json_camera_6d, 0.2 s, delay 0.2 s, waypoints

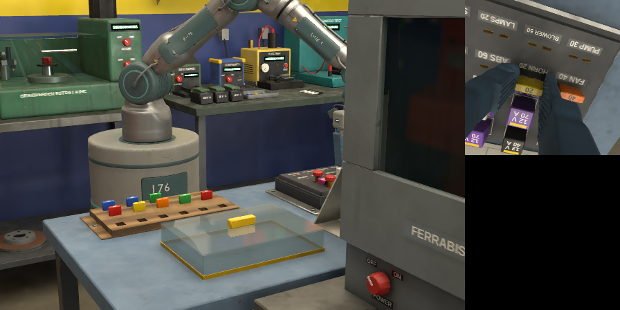R 328 24 1729, 0 97 24, 88 -11 47, 28. Base. Camera 499, 0 -97 -24
{"arm": {"position": [0.328, 0.024, 1.729], "rotation": [-0.482, -0.209, 0.851, 0.876, -0.115, 0.468], "gripper": 0.028}, "base": [0.000, 0.000, 0.000]}

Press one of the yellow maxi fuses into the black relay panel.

{"arm": {"position": [0.328, 0.037, 1.732], "rotation": [-0.478, -0.207, 0.854, 0.878, -0.116, 0.464], "gripper": 0.000}, "base": [-0.001, 0.000, 0.000]}
